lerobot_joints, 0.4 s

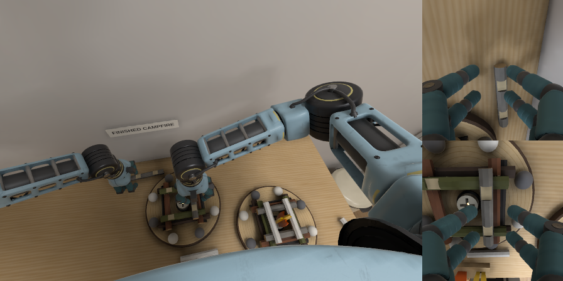R joints 73 18 -106 109 -113 76 8, 318 1 873, -1 0 -100, -2 -100 0, 34, tips 19 -25 131, 19 25 131, -19 25 131, -19 -25 131. L joints 66 52 -106 103 -126 57 63, 438 223 805, 18 0 -98, 98 -5 18, 31, tips 18 23 131, 19 -23 131, -19 -23 131, -19 23 131. Torso joints 776. Base. Camera 123 -11 1463, 54 -11 -84, -19 -98 0
{"right_j1.pos": 73.0, "right_j2.pos": 17.9, "right_j3.pos": -106.1, "right_j4.pos": 109.4, "right_j5.pos": -112.6, "right_j6.pos": 76.1, "right_j7.pos": 7.6, "right_grip.pos": 30, "right_thumb_x.pos": 18.7, "right_thumb_y.pos": -25.2, "right_thumb_z.pos": 130.9, "right_index_x.pos": 18.6, "right_index_y.pos": 25.0, "right_index_z.pos": 131.3, "right_middle_x.pos": -18.6, "right_middle_y.pos": 25.1, "right_middle_z.pos": 130.8, "right_ring_x.pos": -18.6, "right_ring_y.pos": -24.8, "right_ring_z.pos": 131.0, "left_j1.pos": 66.1, "left_j2.pos": 51.6, "left_j3.pos": -105.5, "left_j4.pos": 103.0, "left_j5.pos": -126.2, "left_j6.pos": 56.5, "left_j7.pos": 63.1, "left_grip.pos": 27, "left_thumb_x.pos": 18.2, "left_thumb_y.pos": 23.5, "left_thumb_z.pos": 131.4, "left_index_x.pos": 18.6, "left_index_y.pos": -23.3, "left_index_z.pos": 131.2, "left_middle_x.pos": -18.6, "left_middle_y.pos": -23.0, "left_middle_z.pos": 131.1, "left_ring_x.pos": -18.6, "left_ring_y.pos": 23.0, "left_ring_z.pos": 131.5, "t1.pos": 775.6, "forward.pos": 0.0, "left.pos": 0.0, "turn_left.pos": 0.0}

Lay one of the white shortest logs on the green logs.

{"right_j1.pos": 77.7, "right_j2.pos": 39.1, "right_j3.pos": -108.0, "right_j4.pos": 123.6, "right_j5.pos": -112.7, "right_j6.pos": 74.5, "right_j7.pos": -2.8, "right_grip.pos": 31, "right_thumb_x.pos": 18.7, "right_thumb_y.pos": -25.1, "right_thumb_z.pos": 130.9, "right_index_x.pos": 18.6, "right_index_y.pos": 25.6, "right_index_z.pos": 131.4, "right_middle_x.pos": -18.6, "right_middle_y.pos": 26.1, "right_middle_z.pos": 130.7, "right_ring_x.pos": -18.6, "right_ring_y.pos": -25.8, "right_ring_z.pos": 131.0, "left_j1.pos": 66.6, "left_j2.pos": 38.0, "left_j3.pos": -101.3, "left_j4.pos": 88.4, "left_j5.pos": -110.1, "left_j6.pos": 64.6, "left_j7.pos": 59.5, "left_grip.pos": 30, "left_thumb_x.pos": 18.2, "left_thumb_y.pos": 24.7, "left_thumb_z.pos": 131.4, "left_index_x.pos": 18.6, "left_index_y.pos": -25.2, "left_index_z.pos": 131.1, "left_middle_x.pos": -18.6, "left_middle_y.pos": -24.6, "left_middle_z.pos": 131.0, "left_ring_x.pos": -18.6, "left_ring_y.pos": 24.7, "left_ring_z.pos": 131.4, "t1.pos": 775.6, "forward.pos": -0.2, "left.pos": -0.1, "turn_left.pos": 0.0}
